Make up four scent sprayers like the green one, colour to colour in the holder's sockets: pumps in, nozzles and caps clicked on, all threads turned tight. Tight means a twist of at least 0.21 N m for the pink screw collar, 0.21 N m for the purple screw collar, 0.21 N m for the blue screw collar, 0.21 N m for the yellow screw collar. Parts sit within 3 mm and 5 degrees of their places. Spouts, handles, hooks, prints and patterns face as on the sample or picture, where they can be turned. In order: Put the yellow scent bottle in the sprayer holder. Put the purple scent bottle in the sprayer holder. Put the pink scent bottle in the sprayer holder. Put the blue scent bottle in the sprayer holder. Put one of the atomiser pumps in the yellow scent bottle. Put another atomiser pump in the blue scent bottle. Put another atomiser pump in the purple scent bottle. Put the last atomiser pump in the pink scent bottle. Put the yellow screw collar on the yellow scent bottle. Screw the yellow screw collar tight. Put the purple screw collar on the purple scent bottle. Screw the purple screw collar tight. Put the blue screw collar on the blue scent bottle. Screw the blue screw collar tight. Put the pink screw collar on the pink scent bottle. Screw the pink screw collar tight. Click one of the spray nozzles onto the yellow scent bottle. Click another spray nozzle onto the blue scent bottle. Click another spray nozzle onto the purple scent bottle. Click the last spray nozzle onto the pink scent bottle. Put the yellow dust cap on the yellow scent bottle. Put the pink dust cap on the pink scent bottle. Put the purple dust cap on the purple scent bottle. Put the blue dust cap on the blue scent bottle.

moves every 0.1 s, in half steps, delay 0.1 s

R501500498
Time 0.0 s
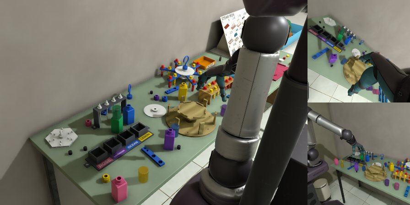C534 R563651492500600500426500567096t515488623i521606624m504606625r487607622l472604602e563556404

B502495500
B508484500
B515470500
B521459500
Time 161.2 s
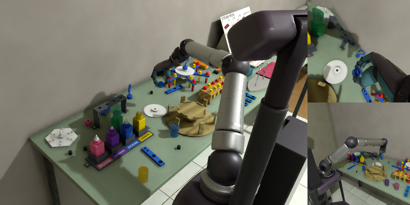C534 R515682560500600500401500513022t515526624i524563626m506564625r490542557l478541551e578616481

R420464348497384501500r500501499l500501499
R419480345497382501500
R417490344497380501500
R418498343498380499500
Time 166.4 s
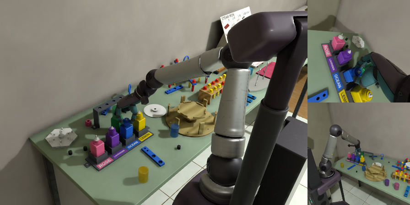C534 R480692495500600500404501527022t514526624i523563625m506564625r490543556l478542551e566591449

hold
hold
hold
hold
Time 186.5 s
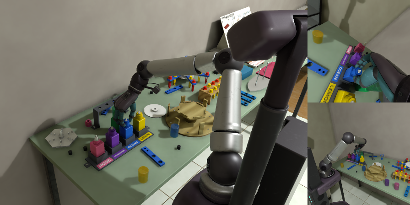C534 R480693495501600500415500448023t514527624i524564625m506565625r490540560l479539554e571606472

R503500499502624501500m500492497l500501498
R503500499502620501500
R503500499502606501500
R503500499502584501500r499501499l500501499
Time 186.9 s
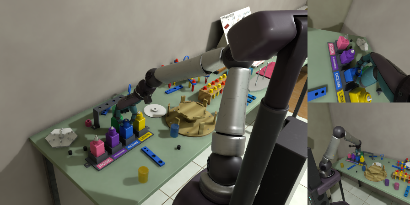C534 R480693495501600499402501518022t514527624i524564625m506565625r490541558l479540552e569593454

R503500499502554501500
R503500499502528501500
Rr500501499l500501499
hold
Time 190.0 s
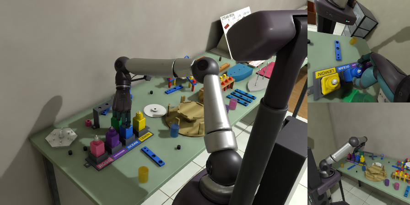C534 R480693495500600500504500400038t515521624i524573625m506573625r490540565l479539560e553624487

R500498500500502500500t500504500i499494500m500495500
R500498500500504500500
Rt500504500i500494500m500495500
Rt500504500i500494500m500495500
Ri500495500m500495500
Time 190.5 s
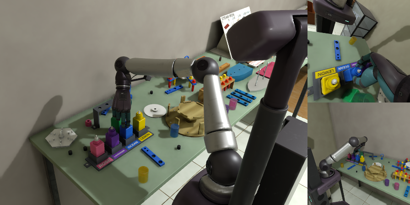C534 R480693495500600500502500400026t515525624i524566626m506566625r490540565l479539560e553624487

R501500498500502500500t500501500i500494500m500495500
R501500498500510500500t500499500i500500499m500495500
R503500499500524500500t500504499i500497499m500498499
R503500499500552500500t501513497i499495498m500497498r500501498l500501498
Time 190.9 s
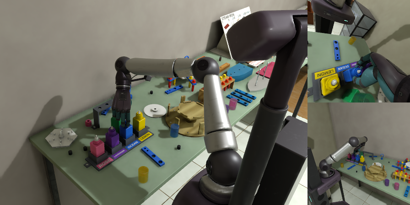C534 R480693495501600500495500400025t514524624i524564625m506564626r490540565l479539559e554623486

R503500499500578500500t502518496i499492498m500495497r500500497l501500497
R503500499499600502500t502513497i499494498m500495498
R501498498499614502500t503513497i499493498r500500497l501500497
R501500498500620500500t503514497i498492498m500494498r500500497
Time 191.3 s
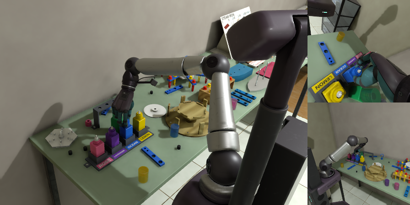C534 R480693495500600500444500417023t514526624i524564625m506564625r490540562l479539556e565616482

R501500498500622500500t503516496i498491498m500493497l500500498
R503500499500622500500t503517496m500492497r500500497l500500498
R503500499502624501500l500500498
R503500499502624501500r500501497l500501498
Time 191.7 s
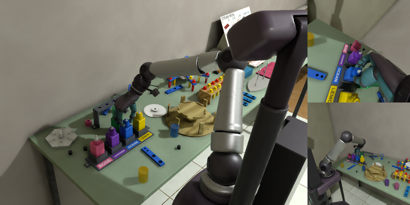C534 R480693495501600500407501463022t514526624i524564626m506564625r490540559l479539554e572603469

R503500499502620501500
R503500499502606501500
R503500499502584501500t504517495r499501499l500501499
R503500499501554503500
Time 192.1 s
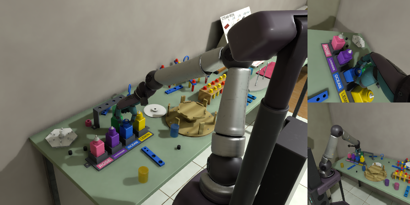C534 R480693495501600500403501523022t514526624i524564626m506564625r490541557l479540552e567591451

hold
Rr500502499l500501499
hold
hold
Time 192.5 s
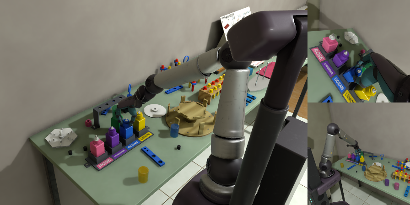C534 R480693495499600500406500534022t515527624i524564626m506564625r490543556l478542551e565590447

hold
R501500498t501508498i499495499m500496499
R501498498501496498500t500499500i500499500m500499500
Rt500498500i500502500m500502500
R501500498500496500500t500496500i500504500m500504500
R501500498500488500500t500494500i500510500m500509500r500499502l500499501
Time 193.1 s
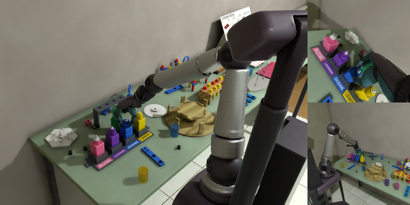C534 R480693495500600500406500533027t515524624i524566626m506566625r490543556l478542551e565590447

R503498499500474500500i500509499m500508500r500500504l501497503
R503498499500448500500t500498500i500505499m500505500r500499504l500499504
R503498499500422500500t500501500r500498506l500499503
R502498501499400502500i500499500r500498505l500500502
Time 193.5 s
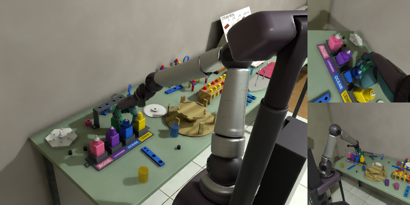C534 R480693494501600500400501503038t515520624i524574625m506573625r490541562l478540555e569593455

R502498501499388502500r500499504l500500503
R504498502499382502500
R504498500499380502500r500500502l500500503
R503498499499378502500l501500502
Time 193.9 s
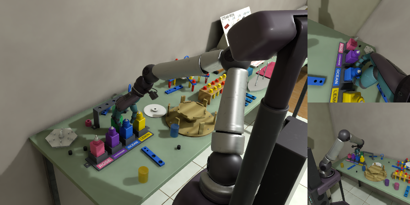C534 R480693495500600500419500441037t515521624i524573625m506573625r490540565l478540558e572607473

R503500499500378500500
R503500499500378500500l501500501
R503500499498382499500
R501498498498396499500l500499501
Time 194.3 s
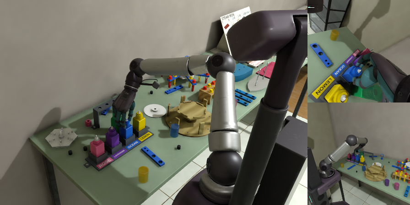C534 R480693495499600500474500403037t515521624i524573625m506573625r490540566l479540559e562619484

R501498498499416497500
R502498496501446498500
hold
hold
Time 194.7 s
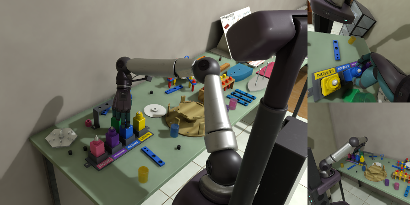C534 R480693495500600500503500400037t515521624i524573625m506573625r490540566l478539560e554624487

hold
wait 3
Rt500505500i500496500m500495500
hold
Ri500496500m500495500
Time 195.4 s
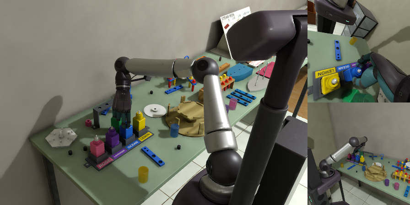C534 R480693495500600500504500400033t515523624i524571625m506571625r490540566l478539560e553624487

Rt500504500i500496500m500495500
Rt500504500i500496500m500495500
Rt500499500i500496500m500495500
Ri500495500m500500499
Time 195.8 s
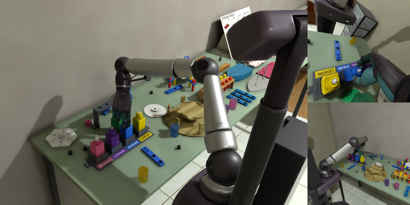C534 R480693495500600500504500400026t515525625i524566625m506566626r490540566l478539560e553624487

Rt500508498i499498499m500496498l501500499
Rt502523494i499493498m499492497r500500497l501501498
Rt503532489i498489496m499486495l501500497
Rt502524492i498490497m499488495r500500497
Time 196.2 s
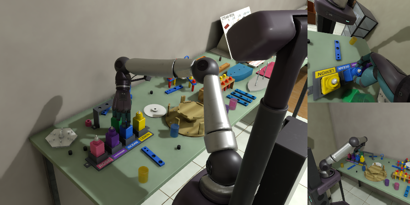C534 R480693495500600500504500400022t515528624i524565625m506565625r490540563l479539558e553624487

Rt503524493i498489497m500487495r500500497l501500497
R501500498t503524492i498488496r500500497
Rl500500498
R501500498500508500500t502526491m499487494r500500497l500500498
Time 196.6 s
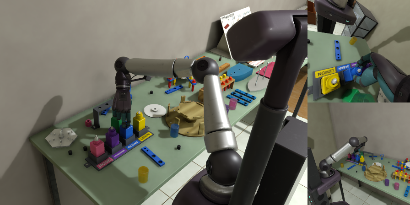C534 R480693495500600500504500400022t515528624i524565625m506565625r490540561l479539555e553624487

R501500498500522500500i498487496m499486494l500500498
R501500498500548500500t503527490r500501497l500501498
R503500499500578500500t503528490l500501498
R503500499500596500500t503531488i498485495m500485493
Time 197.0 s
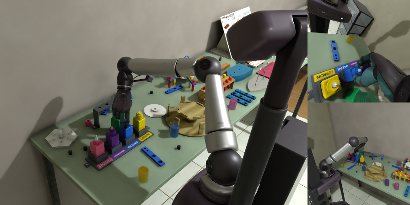C534 R480693495500600500476500403022t515528624i524565625m506564625r490541558l479540552e558622486

R503500499500602500500t504532487i498484495m500484493r499501499l500501499
R501500498500592500500l500501499
R501500498500574500500r500501499
R501500498499558502500i497485495r500501499l500501499
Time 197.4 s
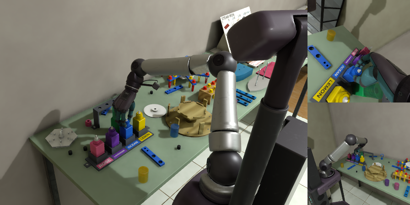C534 R480693495501600500436501423022t515528624i524565625m507564625r490542557l478541551e568613479

R501500498499550502500
R501500498500546500500
R503500499500544500500
R501500498500544500500
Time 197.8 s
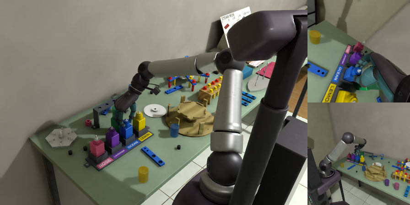C534 R480693495500600499416500446022t515528624i524565625m507564625r490542556l478542551e571608474

R503500499500544500500
R503500499500544500500
R501500498502544501500
R501500498502544501500
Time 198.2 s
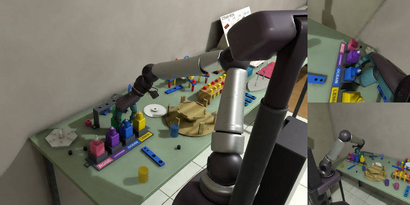C534 R480693495500600499406500465022t515528624i524565625m507564625r490542556l478542551e573603469

R501500498502544501500
R503500499500544500500
R503500499500544500500
R502500496500544500500
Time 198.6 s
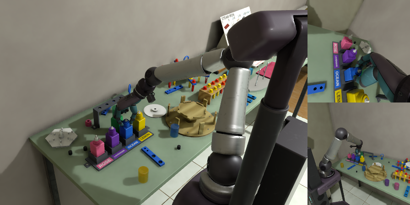C534 R480693495500600499400500492022t514528624i524565625m507565625r490542556l478542551e572598462

R502500496500544500500
R501500498500544500500
R501500498500544500500
R501500498502544501500t508532487m498482492r500501500
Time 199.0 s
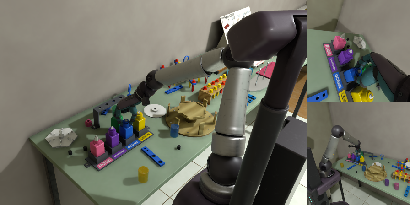C534 R480694495500600499401500513022t511528624i523564625m507565625r490542556l478542551e569593454

R503500499502544501500
R503500499500536500500
Rt511533487i498487495
hold
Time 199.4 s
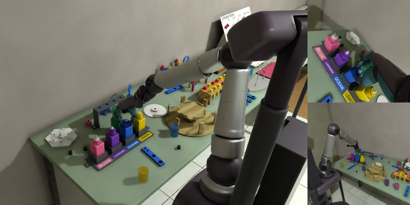C534 R480694495500600499406500534021t510528624i524563625m505565625r490543556l478542551e565590447

hold
hold
Rt513532487
R502500501500504500500
R502500501500512500500
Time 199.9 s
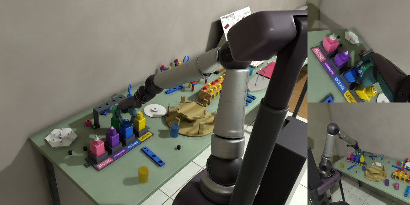C534 R480694495500600499406500534021t510528624i524563625m505565625r490543556l478542551e564590447

R502500501500518500500t513533487
R503500499500516500500
hold
R502498501500506500500
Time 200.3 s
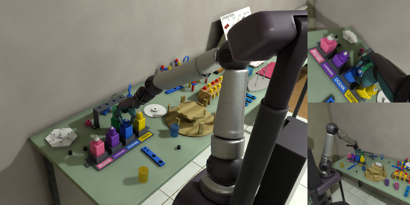C534 R480694495500600499409500541021t511528624i524563624m505565625r490543556l478542551e563589444

Rt514533487
hold
hold
R501500498500500500500t510525491i498490497m500486494
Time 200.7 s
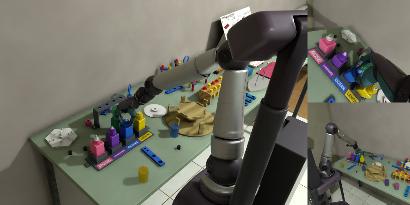C534 R480694495500600499409500542021t513528624i524563624m505565625r490543556l478542551e562589444

R501500498500498500500t503509498i499496499m500495498
Rt499499500i500501500m500501500
R501498498t499497500i500503500m500503500
R501488498t500496500i500505500m500505500
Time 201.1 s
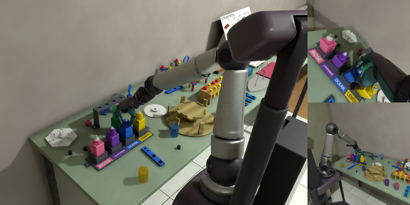C534 R480694495500600499409500541024t512526624i525564625m505566625r490543556l478542551e562589444

R499472502500504500500t502491500i500512500m500510500r500498503l500498504
R488448508500506500500t503492500i499509501m501507500r500497504l500499503
R472430516500508500500t503495500r500499505l501498506
R438424535500512500500t502499500r500499503
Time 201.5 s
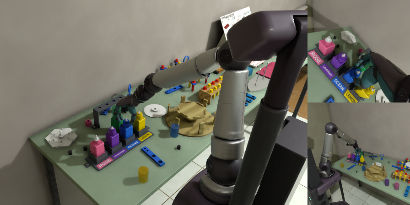C534 R478689495500600499410500543042t514518624i524575625m506575625r490541559l478540554e562587441

R409432551500518500500r500500502l500500503
R384452566502522501500t500501500r500500502l500500502
R370474574502526501500r500500502l500500502
R365498576502526501500r500500502l501499502
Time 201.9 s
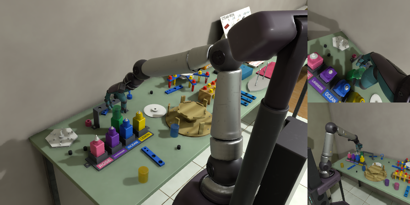C534 R461678505500600499415500553042t515518624i524575626m506575625r490541563l478540558e550590445

R368522573503526499500r500500502
R379558567503524499500r500500502
R396588557502520501500r500500502
R424610542502516501500
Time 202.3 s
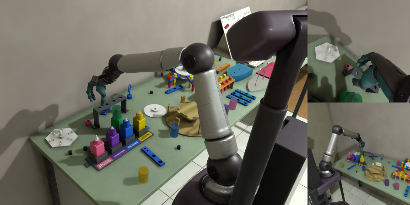C534 R443683516500600499422501563041t515519624i524575626m506575625r490540565l479539559e531601453

R449616529
R472608516502506501500
R486594507
R497570503
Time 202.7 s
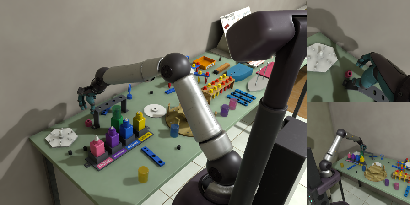C534 R434701520500600499426501567041t515519624i524575626m506575625r490540566l479539559e520610458

R502550501
R504528502
hold
hold
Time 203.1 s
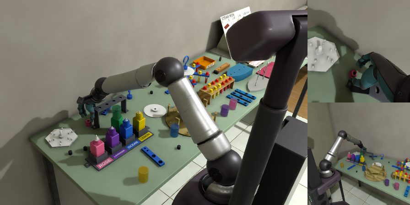C534 R433709521500600500426500568041t515519624i524575626m506575625r490540566l479539559e518613459

R503500499
hold
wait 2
R503506499
R503516499
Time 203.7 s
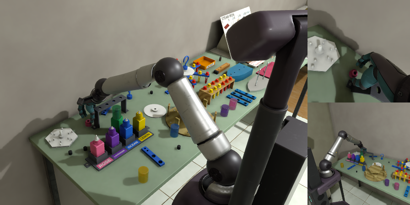C534 R433710521500600500426500568041t515519624i524575626m506575625r490540566l479539559e517613459

R503528499
R502534501
R502530501
R502522501
